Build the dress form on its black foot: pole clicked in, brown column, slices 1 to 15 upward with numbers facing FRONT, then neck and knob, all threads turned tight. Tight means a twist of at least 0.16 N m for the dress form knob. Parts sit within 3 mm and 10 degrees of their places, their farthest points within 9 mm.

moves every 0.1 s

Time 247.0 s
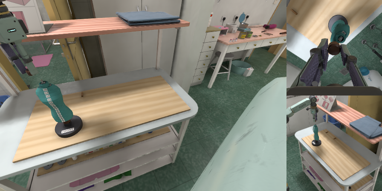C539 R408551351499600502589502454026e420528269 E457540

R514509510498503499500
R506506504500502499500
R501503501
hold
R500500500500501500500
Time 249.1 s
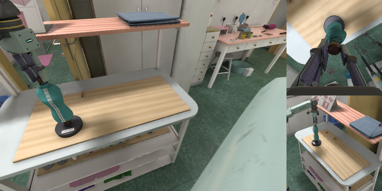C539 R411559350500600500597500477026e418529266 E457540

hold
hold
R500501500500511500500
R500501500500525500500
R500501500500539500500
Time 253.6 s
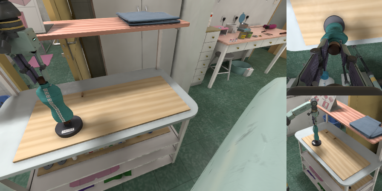C539 R411559350500600500597500526026e414539269 E457540

R500500500500474500508
R500500500500460500500
R500499500500449500500
R500499500500445500500
R500499500500445500500
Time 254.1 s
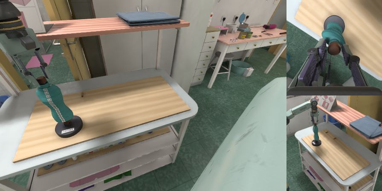C539 R411559350500600500545500589034e415535268 E457540

R500500501500445500500e508486494
R499500500500444500500
R499499500500444500500e502497498
R500500500500443500500e499501500
R500501500500445500500e498503500
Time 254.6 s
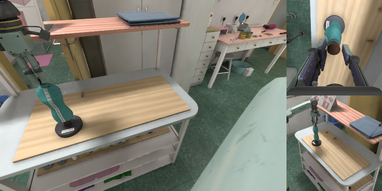C539 R411559350501600500454500589034e418531266 E457540

R500500499500445501500e499501499
R500500500500444500500e499502500
R500500500500445500500
R499500500500445500500e500500500
R500499499500444500500
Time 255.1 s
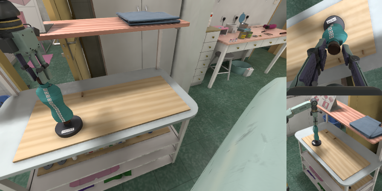C539 R411559350500600500400500495034e418531266 E457540

R500500500500445500500e498503501
R500500500500444500500
R500501500500445500500e500501500
R500500499500444500500e500500500
R500500500500443500500e499502501
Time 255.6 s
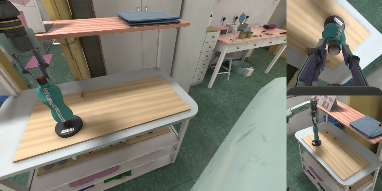C539 R411559350500600500455500411034e418531266 E457540

R500500500500444500500e500500500
R501500500500445500500e499502501
R500500500500444500500e499500500
R500500500500444500500e501497500
R500500500500444500500e501499500
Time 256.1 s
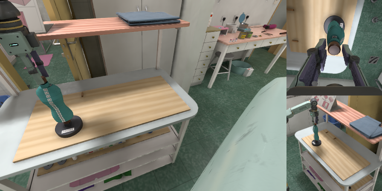C539 R411559350500600500554500416034e418531266 E457540

R500500500500445500500
R500500500500446500500e504493498
R501499500500455500500
R501500500500470500487e501499500
R500501500500495500500
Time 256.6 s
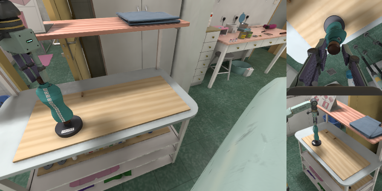C539 R411558350500600500597500477031e419528265 E457540

R499501500500519499500
R500500500500538500500
R500500500500550500500
R500500500500556500492
R500500500500555500500
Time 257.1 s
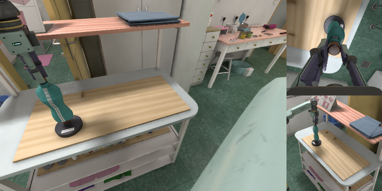C539 R411559350500600500550500414026e416533267 E457540

R500500500500556500500
R500500500500556500500
R500500500500555500500
R500500500500556500500
R499500500500555500500e499502501
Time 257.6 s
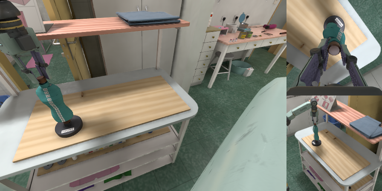C539 R411559350500600500460500408026e414539269 E457540

R499500500500556500500e500498499
R500500500500556500500e500499500
R500500500500556500500e500500500
R500500500500557500500e500501500
R500500500500556500500e500501500
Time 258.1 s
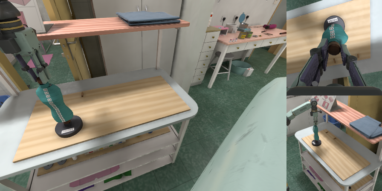C539 R411559350500600500400500499026e414539269 E457540

R500500501500555500500e501499501
R500500501500556500500e501499500
R500500501500556500500e500500500
R500500500500556500500e500500500
R500500500500556500500e500500500
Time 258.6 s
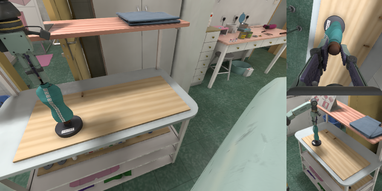C539 R411559350500600500449500586026e414539269 E457540

R500500500500556500500e500500500
R500500501500556500500e500500500
R500500501501557500500e500500500
R500500500500556500500e500500499
R500500500500555500500e500500499
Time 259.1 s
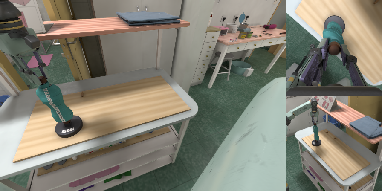C539 R411559350500600500549500587026e414539270 E457540

R501500500500555500500e500500499
R500500500500555500500e500501500
R500500500500544500500
R500500500500533500500e500500500
R500500500500518500500
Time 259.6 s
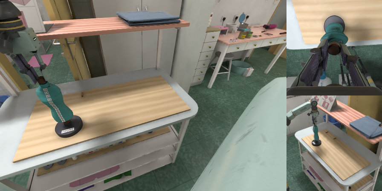C539 R411559350500600500597500526026e414539269 E457540

hold
hold
R500500500500488500510
R500500500500475500508
R500500500500461500500
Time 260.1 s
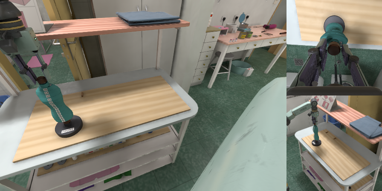C539 R411559350500600500588500548034e414538269 E457540

R500500500500450500500
R500500500500446500500
R500500500500445500500
R500499500501444500500e507485494
R499500500500445500500
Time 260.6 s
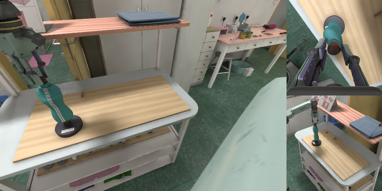C539 R411559350500600500505500600034e417532266 E457540

R499500500500444500500e502496499
R499500500500445500500e499501500
R500500500500444500500e498503500
R500500500500443500500e500500499
R500500500500444500500e499502500
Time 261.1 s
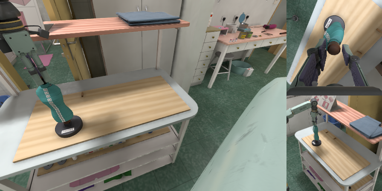C539 R411559350500600500422500562034e417531266 E457540

R500500500500445500500
R500500500500445500500e500501500
R500499499500445501500
R500500500500445500500e498502500
R500500499500443500500
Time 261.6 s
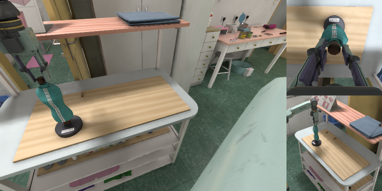C539 R411559350500600500411500455034e417531266 E457540

R500501500500444500500e499501500
R500500500500444500500e500501500
R500500500500444500500e499503501
R500500500500444500500e500500500
R501500500500444500500e499501501
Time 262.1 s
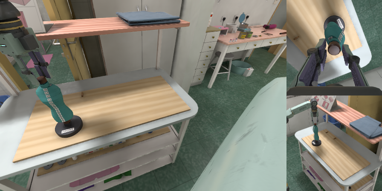C539 R411559350500600500484500401034e417531266 E457540

R500500500500444500500e500500500
R500500500500444500500e502497500
R500500500500444500500e500500500
R500500500500444500500
R500500500500446500500
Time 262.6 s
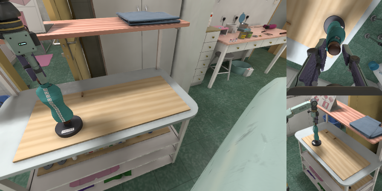C539 R411559350500600500584500445034e418530265 E457540

R501499500500456500500e504494499
R501500500500470500487
R500501501500495500500
R500500500500519500500
R500500500500538499500e493512504
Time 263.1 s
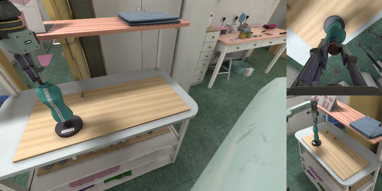C539 R411559350500600500591500458027e419529265 E457540

R500500500500549500500
R500500500500555500500
R500500499500555500492
R500500500500556500500
R500500500500557500500
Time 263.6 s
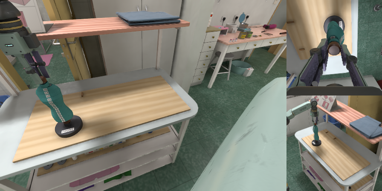C539 R411559350500600500511500401026e415536268 E457540

R500500500500556500500
R499500500500555500500
R499500500500556500500e499503502
R500500500500555500500e500499499
R500500500500556500500e500499500
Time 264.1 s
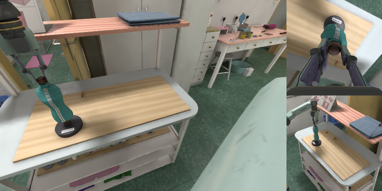C539 R411559350500600500420500440026e414539269 E457540

R499500500500557500500e500500500
R500500500500556500500e500500500
R500500500500556500500e500500500
R500500501500556500500e500500501
R500500501500557500500e500500501
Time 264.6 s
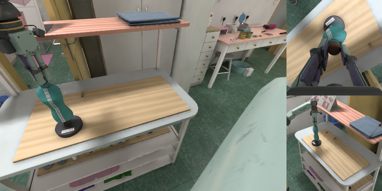C539 R411559350500600500408500539026e414539269 E457540

R500500500500557500500e500500500
R500500500500556500500e500500500
R500500501500556500500e501500501
R500500501500557500500e501500501
R500500500500555500500e500500500
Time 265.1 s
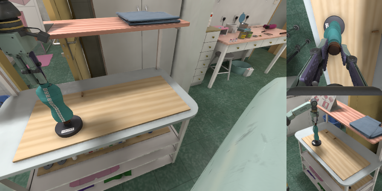C539 R411559350500600500488500599026e414539269 E457540

R500500500500556500500e499501500
R500500500500556500500e500500500
R501500500500556500500e500500500
R501500500500556500500e500499500
R500500500500555500500e500499500
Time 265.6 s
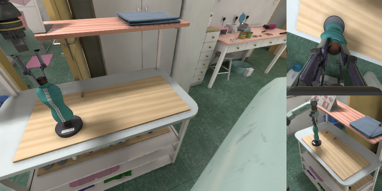C539 R411559350500600500580500560026e414539269 E457540

R500500500500544500500
R500500500500532500500e500500500
R500500500500518500500
hold
hold
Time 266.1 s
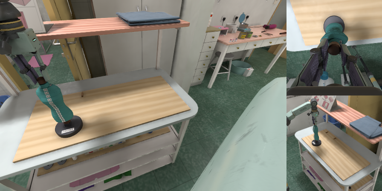C539 R411559350500600500597500524026e413539269 E457540

R500500500500488500510
R500500500500475500508
R500500500500461500500
R500500500500450500500
R500500500500445500500
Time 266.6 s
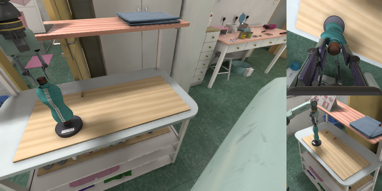C539 R411559350500600500563500578034e415536268 E457540

R500500500500444500500
R500500500500444500500e508485495
R500500500500444500500
R499499500500444500500e502497499
R499499500500444500500e499502501
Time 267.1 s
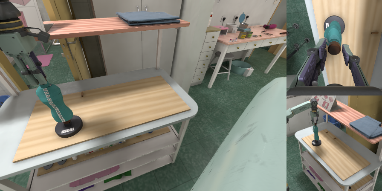C539 R411559350500600500464500593034e417531266 E457540

R499501500500444500500e498503501
R500500500500444500500
R500500500500444500500e500500500
R500500500500445500500
R500501500500446500500e498503500
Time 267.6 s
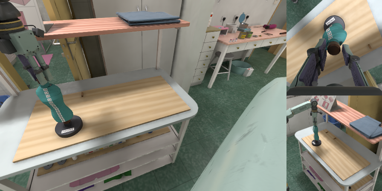C539 R411559350500600500401500516034e418531266 E457540

R500499499500444500500
R500500500500444500500e500500500
R500500500500443501500e500500500
R500500500500444500500e499502501
R500500499500444500500e500500500
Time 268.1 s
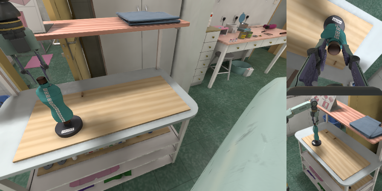C539 R411559350500600500437500422034e417531266 E457540

R500500500500444500500e499502500
R500500500500445500500e499501500
R500500500500444500500e501498499
R501500500500445500500e501499500
R501500500500445500500e500499500
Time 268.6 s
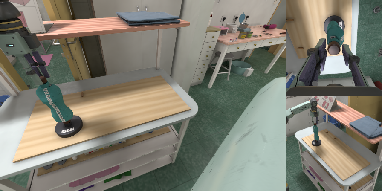C539 R411559350500600500536500407034e417531266 E457540

R500500500500444500500e499502501
R500500500500445500500
R500500500500447500500
R500499500500456500500e504493498
R500500500500471500487
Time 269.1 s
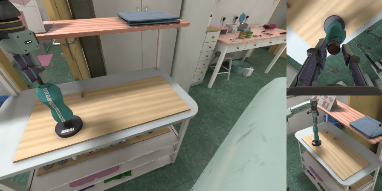C539 R411559350500600500596500472034e419528265 E457540

R500501501500495500500
R500500500500518500500
R500500500500538500500e493512504
R500500500500550500500
R500500500500554500492
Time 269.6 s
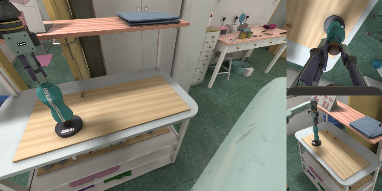C539 R411559350500600500567500426027e417532266 E457540

R500500500500555500500
R500500500500556500500
R500500500500557500500
R500500500500555500500
R500500500500556500500
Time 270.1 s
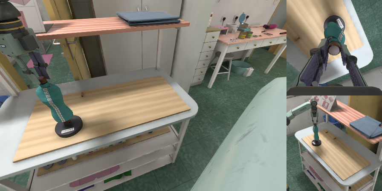C539 R411559350500600500470500405026e414538268 E457540

R500500500500556500500e499503502
R500500500500555500500e500499500
R500500500500556500500e500499500
R499500500500556500500e500500501
R500500500500557500500e500500501
